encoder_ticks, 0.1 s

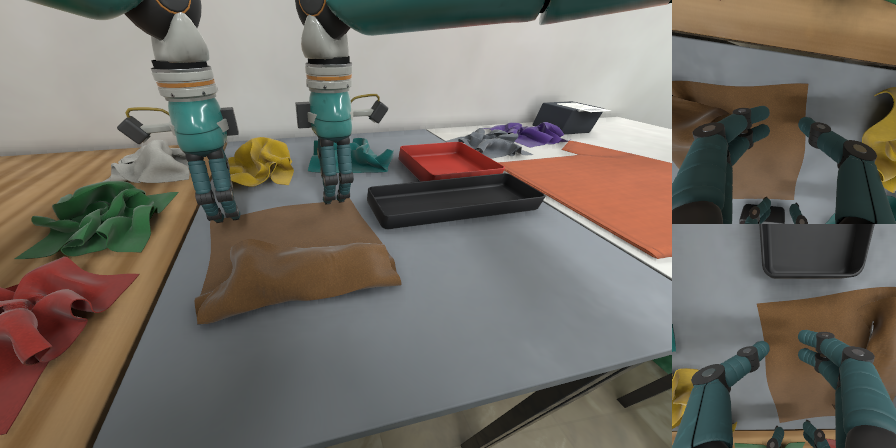R joints 79 30 -66 67 -104 86 49, 546 -85 47, -1 0 -100, -100 -4 1, 31, tips 0 -25 145, 12 24 147, -12 24 146. L joints 89 34 -86 71 -89 75 59, 532 81 46, -1 0 -100, 100 7 -1, 32, tips 0 25 145, 12 -24 146, -12 -24 146. Torso joints 481. Base. Head -12 38. Camera 193 -18 248, 77 -17 -61, -21 -98 0
2950,2392,1293,2806,868,3031,2602,31,0,-25,145,12,24,147,-12,24,146,3062,2436,1071,2859,1039,2898,2724,32,0,25,145,12,-24,146,-12,-24,146,481,0,0,2048,1911,2479

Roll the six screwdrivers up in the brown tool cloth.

2945,2381,1289,2786,863,3020,2590,32,0,-25,145,12,24,147,-12,24,147,3056,2423,1068,2842,1032,2888,2725,32,0,25,145,12,-24,146,-12,-24,147,481,0,0,2048,1910,2479
